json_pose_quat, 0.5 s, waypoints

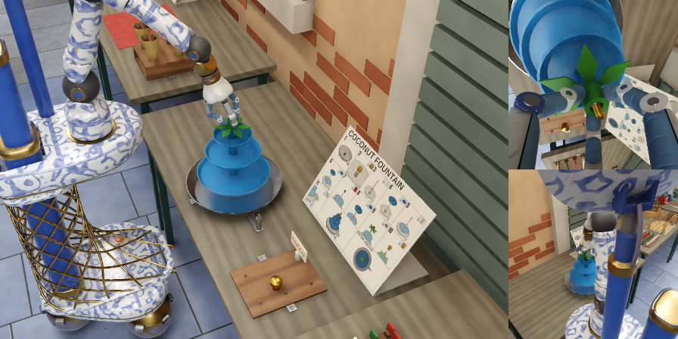R 445 -263 1027, 29 -18 -94, 82 -46 34, 24, tips 0 -18 146, 17 10 147, -19 11 147. Base. Camera -58 -1560 2046, 31 69 -66, 91 -41 0
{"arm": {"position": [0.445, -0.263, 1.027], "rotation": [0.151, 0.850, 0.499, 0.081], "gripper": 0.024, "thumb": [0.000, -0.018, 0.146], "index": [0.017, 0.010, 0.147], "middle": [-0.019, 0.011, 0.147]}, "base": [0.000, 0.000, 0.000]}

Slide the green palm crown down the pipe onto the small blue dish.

{"arm": {"position": [0.445, -0.263, 1.034], "gripper": 0.042, "thumb": [0.000, -0.029, 0.146], "index": [0.026, 0.015, 0.146], "middle": [-0.027, 0.016, 0.146]}}
